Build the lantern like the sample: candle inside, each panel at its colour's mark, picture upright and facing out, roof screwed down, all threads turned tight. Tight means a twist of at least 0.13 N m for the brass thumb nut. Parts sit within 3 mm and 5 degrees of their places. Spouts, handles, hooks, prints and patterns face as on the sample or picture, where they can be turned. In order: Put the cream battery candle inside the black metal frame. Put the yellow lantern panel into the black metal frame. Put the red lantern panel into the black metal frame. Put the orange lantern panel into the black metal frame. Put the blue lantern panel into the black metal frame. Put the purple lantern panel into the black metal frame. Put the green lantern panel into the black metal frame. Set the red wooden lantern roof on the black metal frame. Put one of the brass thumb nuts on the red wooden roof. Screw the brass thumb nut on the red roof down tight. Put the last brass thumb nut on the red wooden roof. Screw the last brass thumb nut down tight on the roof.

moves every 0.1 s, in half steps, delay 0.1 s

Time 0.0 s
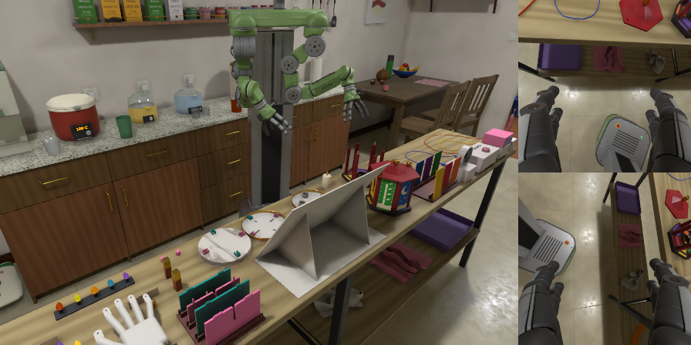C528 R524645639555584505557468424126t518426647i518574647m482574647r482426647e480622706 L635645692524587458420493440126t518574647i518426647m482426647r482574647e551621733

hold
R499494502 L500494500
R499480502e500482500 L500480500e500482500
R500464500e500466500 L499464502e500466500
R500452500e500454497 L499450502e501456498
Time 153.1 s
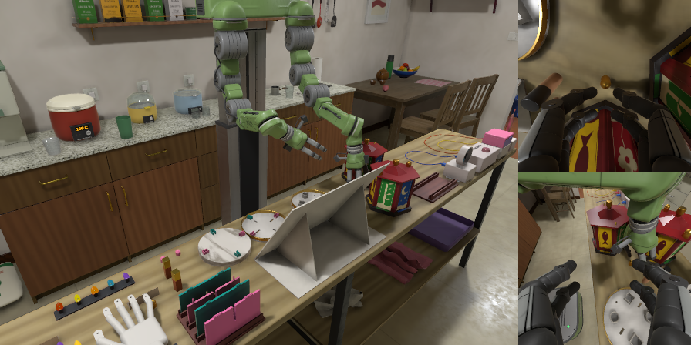C528 R553630547571557540549500413080t518452647i518548647m482547647r482452647e478604593 L601669539520597487555499584022t518519646i518481646m482481646r482518646e564595620

L500528504i500497501
L499512503
hold
hold
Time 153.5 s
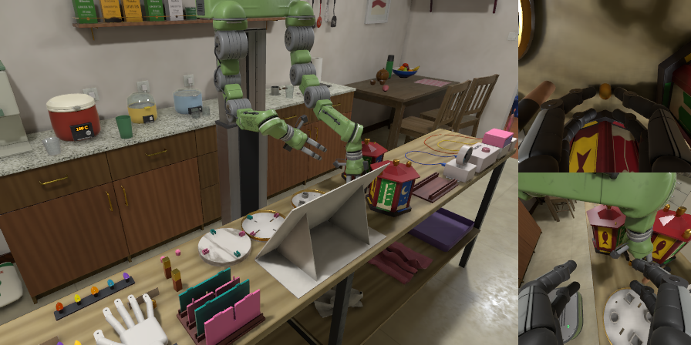C528 R553630547571557540549500413080t518452647i518548647m482547647r482452647e478604593 L601674539520597487555500583026t518521647i518479646m482480646r482521646e564597619

hold
Lt500497500i500502500m500502500r500498500
Lt500495500i500505500m500504500r500496500
Lt500495500m500504500
Lt500495500i500505500m500504500r500496500
Lt500496500i500505500m500504500r500496500
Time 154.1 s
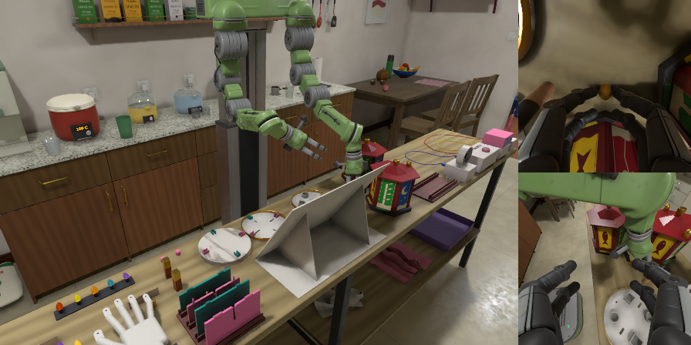C528 R553630547571557540549500413080t518452647i518548647m482547647r482452647e478604593 L601674539520597487555500583018t518516647i518483646m482483646r482518646e564597619

Lt500499500i500501500m500504500r500496500
Lm500501500r500499500
Lt500487494i500518492m500516493r500485493
Lt500476488i500533482m500529483r500471484
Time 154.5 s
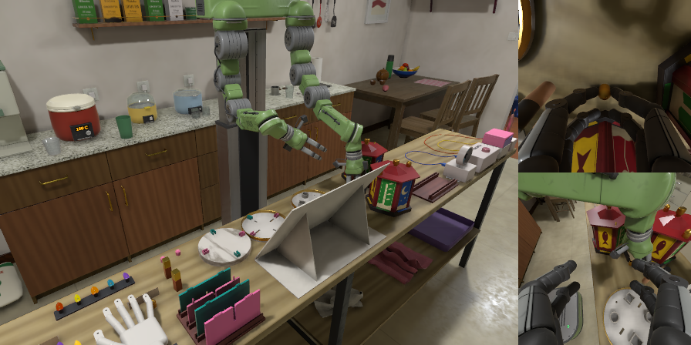C528 R553630547571557540549500413080t518452647i518548647m482547647r482452647e478604593 L601674539520597487555500583016t518515647i518484647m482486646r482514646e564597620

Lt500473485i500538477m500533479r500467480
Lt500475487i500535479m500524485r500475485
Lt500476488i500534481m500523487r500477487
Lt500478489i500533482m500522488r500479488
Lt500479489i500531483m500520488r500480489
Lt500480490i500530485m500519489r500482490
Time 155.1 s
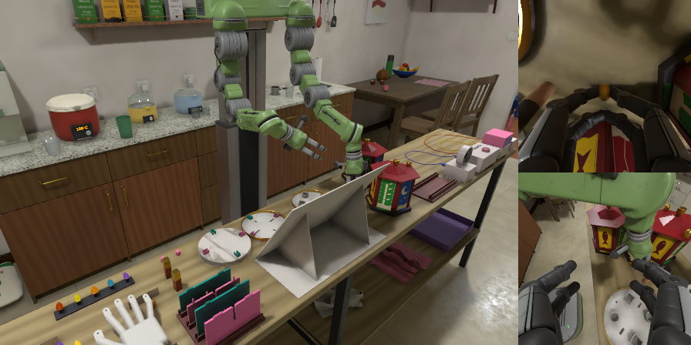C528 R553630547571557540549500413080t518452647i518548647m482547647r482452647e478604593 L601674539520597487555500583010t518512646i518486646m482495643r482505642e564597620

L501496502t500482491i500527486m500517491r500484491
L501484502t500482492i500527487m500516492r500484492
L499466503t500483492i500526487m500515492r500485492
L499436503
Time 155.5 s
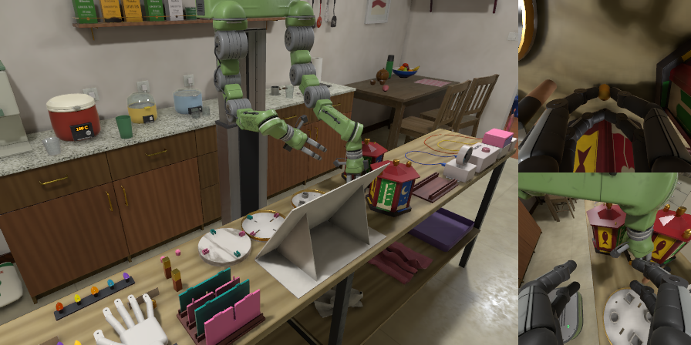C528 R553630547571557540549500413080t518452647i518548647m482547647r482452647e478604593 L601671539520597487555500583011t518513646i518486646m482495643r482506643e564596620

L499408503t500483492i500525488m500514492r500486493
L499388503t500484493i500524489m500514493
L500380504m500513493r500487494
L501376502
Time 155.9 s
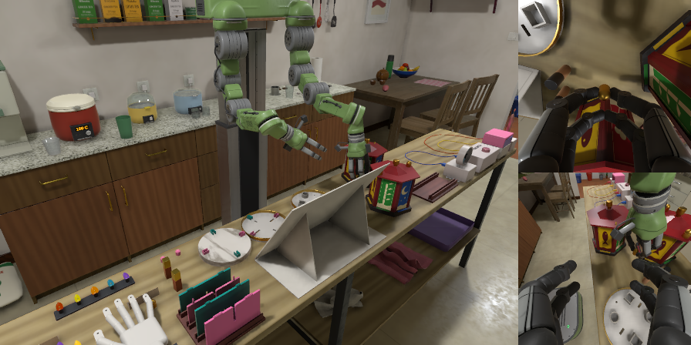C528 R553630547571557540549500413080t518452647i518548647m482547647r482452647e478604593 L601653540520597486555500583011t518513646i518486646m482495643r482506643e563593622

L502382504500496500500
L504400509499486503500t500485493i500522490m500512494r500488494
L509420520499472507500m500511494r500489494
L515444535497448514500i500521491
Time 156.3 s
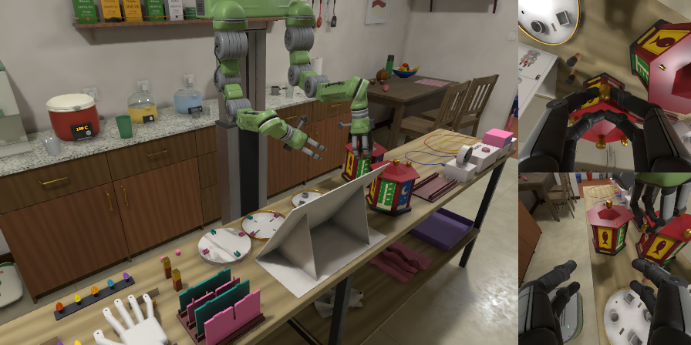C528 R553630547571557540549500413080t518452647i518548647m482547647r482452647e478604592 L601631540520597486550502587011t518513646i518486646m482495643r482506643e564585621

L520464548495426519500r500489495
L526482556496412521500
R503498503 L527492558498408520500
R513498505 L527498558499406518500
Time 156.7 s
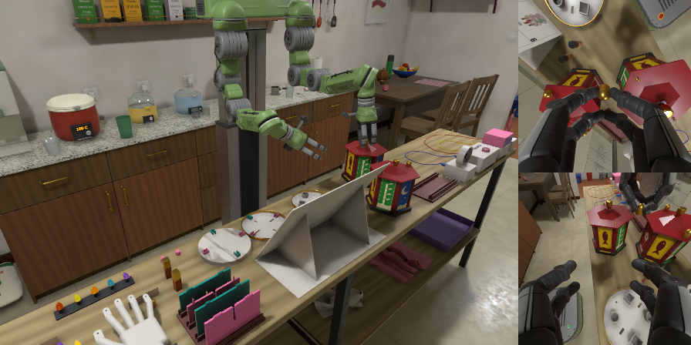C528 R553630547571557540549500413080t518452647i518548647m482547647r482452647e478604592 L606624550513599492497508600011t518513646i518486646m482495643r482506643e567578624

R528498510 L525500559501404517500
R555496518 L525498559503404516500e519478518
R583496526 L525498559506404515500e520484516
R602494535e518502492 L527498558507404512500e521492513
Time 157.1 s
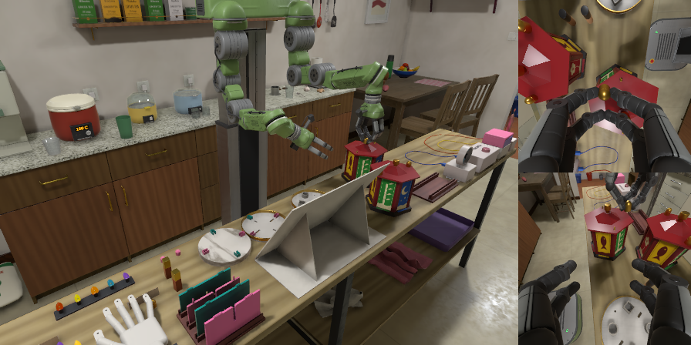C528 R564629550571557541549500413080t518452647i518548647m482547647r482452647e481605591 L611624564502600500427502569011t518513646i518486646m482495643r482506643e571573630

R609494543e540498487 L527500558510404509500e521492513
R612492548e545496488 L525498559512406508500e521492513
R609494552499498498500e548498490 L525500559514406507500
R603494558e528498495 L524498557516404506500e524498510
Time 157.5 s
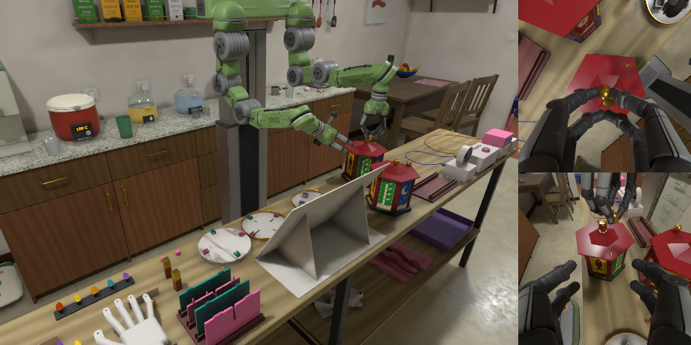C528 R585629558571557541550501413080t518452647i518548647m482547647r482452647e487604589 L616624574495600506401494515011t518513646i518486646m482495643r482506643e574572633

R595492560e546496500 L524498557517406504500
R579494553 L524500557520408502500
R559494542 L523500553522412500500
R531498528 L517506545519428499500
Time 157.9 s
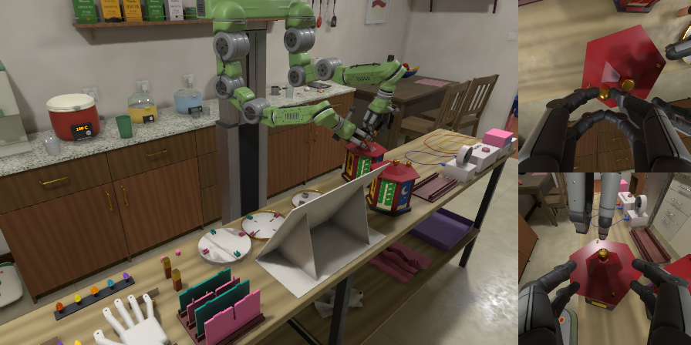C528 R605628570571557542551500414080t518452647i518548647m482547647r482452647e498603589 L622625588485598513418495443011t518513646i518486646m482495643r482506643e579567636

R512496512 L511510532514448498500
R499498503500500500500 L503508516508472499500
R498498501 L498504505
L496502502
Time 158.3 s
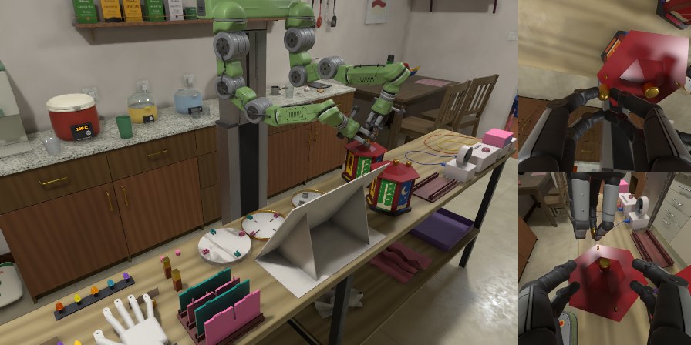C528 R607628572571557541550500414080t518452647i518548647m482547647r482452647e499603589 L624626592482597516435500424011t518513646i518486646m482495643r482506643e580568637

L498500501500500500500
hold
hold
hold
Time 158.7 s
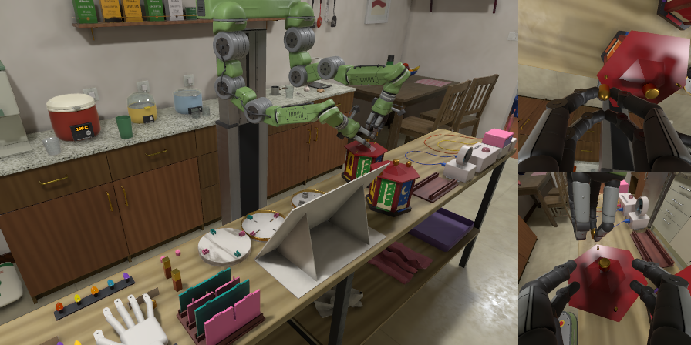C528 R607628572571557541550500414080t518452647i518548647m482547647r482452647e499603589 L624627592482597516435500424011t518513646i518486646m482495643r482506643e581568637

hold
R496498500
L496498500
R496498500
L496498502
hold
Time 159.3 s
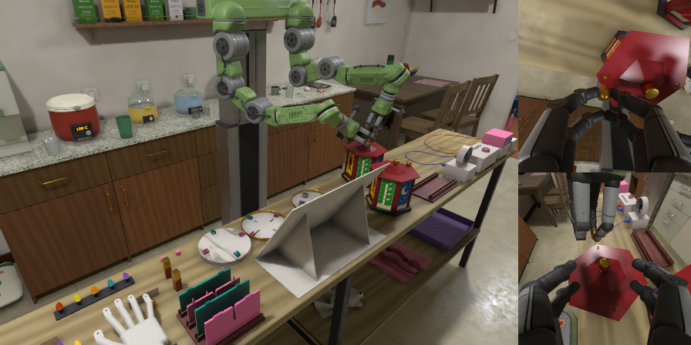C528 R607628572571557541550500414080t518452647i518548647m482547647r482452647e499603589 L624627592482597516435500424011t518513646i518486646m482495643r482506643e581568637

hold
R496506502e504498498 L497508499e503514497
R496512502e500504500 L497516497
R496518502 L497514497500502500500
R498516501 L497506497
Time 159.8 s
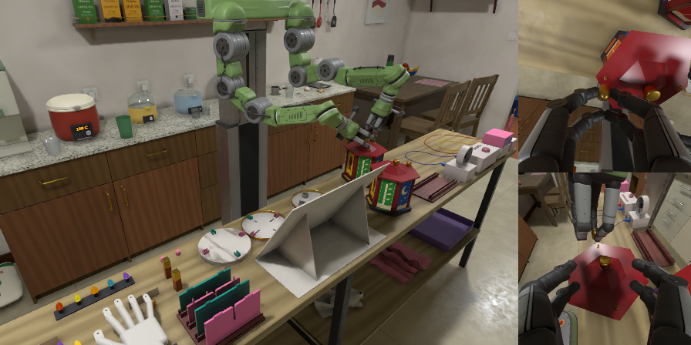C528 R606630572571557541551500414080t518452647i518548647m482547647r482452647e498604589 L624629592482597516435500424011t518513646i518486646m482495643r482506643e581571637

R498518501
R496518502
R496518502500502500500
R496516500 L499498503
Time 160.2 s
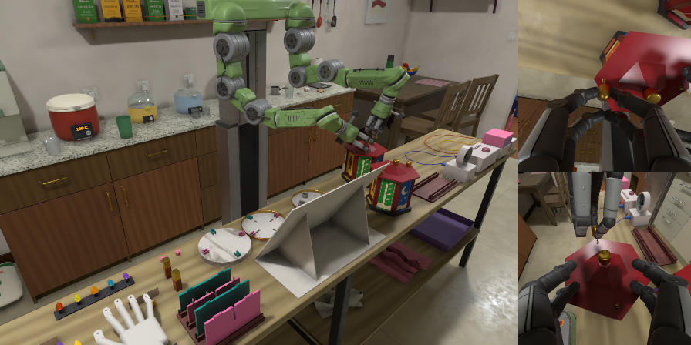C528 R606633572571557542551500414080t518452647i518548647m482547647r482452647e498605589 L624630591482597516434500425011t518513646i518486646m482495643r482506643e581571637

hold
R496510502m500501500
hold
hold
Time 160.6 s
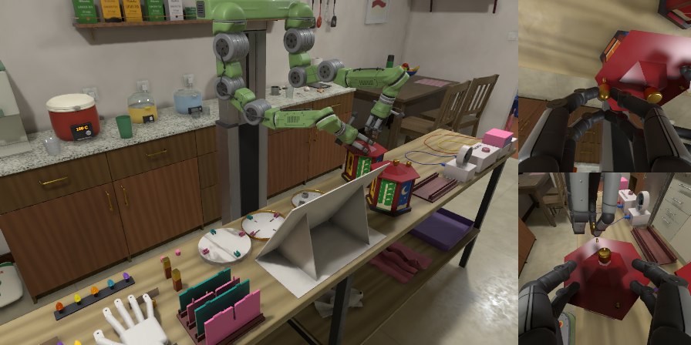C528 R606634572571557541550500413080t518452647i518548647m482547647r482452647e498605590 L624630591482597516434500425011t518513646i518486646m482495643r482506643e581571637

hold
hold
Rm500502500
L500500500
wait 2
Rm500502500 L498498501
L498500501
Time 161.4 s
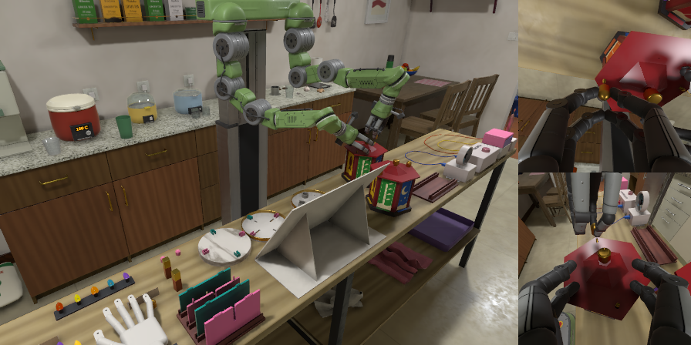C528 R606634572571557541550500413080t518452647i518548647m482547647r482452647e498605590 L624630591482597516434500425011t518513646i518486646m482495643r482506643e581571636

L500508500
Rm500503500r500499500 L502518499
L502522499
L500520500
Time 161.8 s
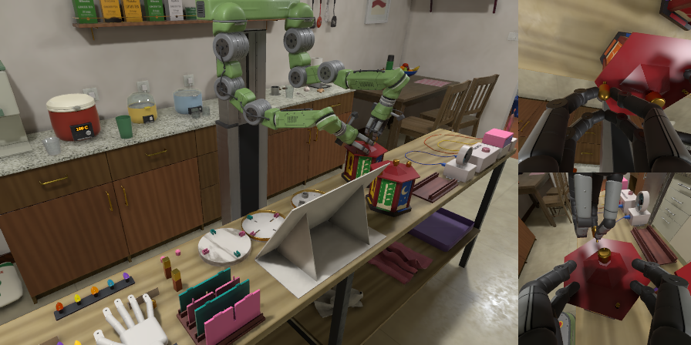C528 R606634572571557541550500413080t518452647i518548647m482547647r482452647e498605590 L624633591482597516434500425011t518513646i518486646m482495643r482506643e581573636

L498516501
R496510502 L498512501
Rr500499500 L498506501
hold
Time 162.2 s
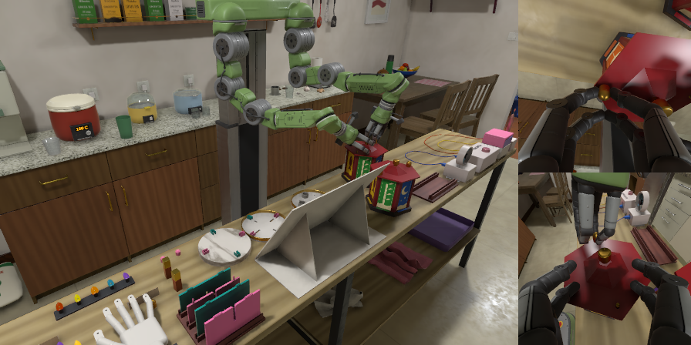C528 R606634572571557541550500413080t518452647i518548647m482548647r482452646e498605590 L624636591482597516434500425011t518513646i518486646m482495643r482506643e581574636

hold
L501502502500518500500
Rr500498500 L502502504500542500500i500522490r500489494
L505502507500574500500
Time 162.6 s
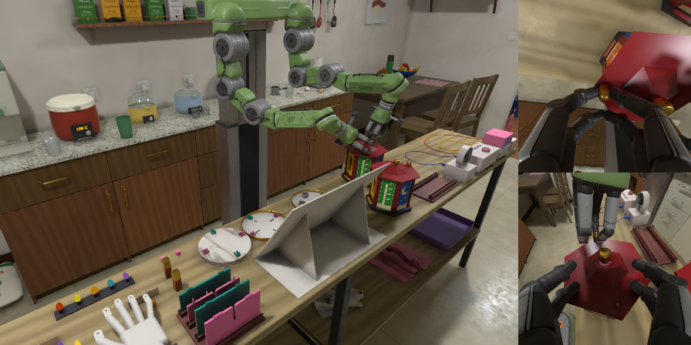C528 R606634572571557541550500413080t518452647i518548647m482548647r482453646e498605590 L625636591484597518425500434011t518513646i518486646m482495643r482506643e581575636

L507502506500600500500
Rm500503500 L509502505502614499500
L510500502502616499500i500523489m500512494r500488494
L511500500502616499500
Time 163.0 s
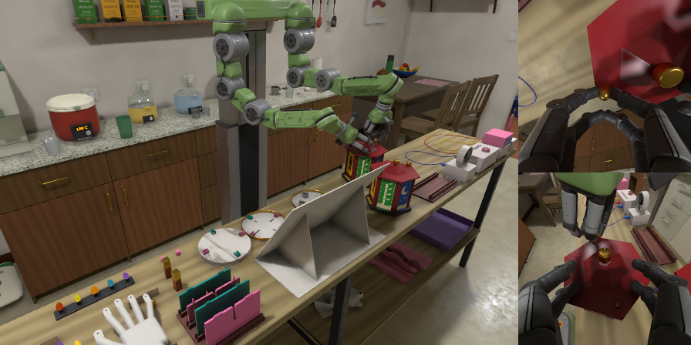C528 R606634572571557541550500413080t518452647i518548647m482548647r482452646e498605590 L627636592501597523400500504011t518513646i518486646m482495643r482506643e577583636

L510502498502616499500
L509500496500616500500
L508500494500616500500
Rr500497501 L506502493502616499500
